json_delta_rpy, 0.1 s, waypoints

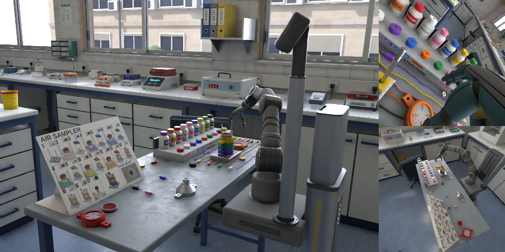R 393 -448 146, 0 1 -100, 98 -19 -1, 81, tips 13 -11 103, 17 88 105, 3 90 105. Base. Camera -348 1342 606, 49 -84 -24, -86 -51 1

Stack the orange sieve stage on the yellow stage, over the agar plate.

{"arm": {"position": {"x": 1.6, "y": -41.8, "z": -71.6}, "rotation": {"roll": -0.5, "pitch": -0.2, "yaw": -12.8}, "thumb": {"thumb_x": 0.1, "thumb_y": -0.3, "thumb_z": -0.1}, "index": {"index_x": -0.1, "index_y": 0.8, "index_z": 0.1}, "middle": {"middle_x": 0.1, "middle_y": 0.4, "middle_z": -0.1}}, "base": {"forward": 0.0, "left": -0.1, "turn_left": 0.0}}
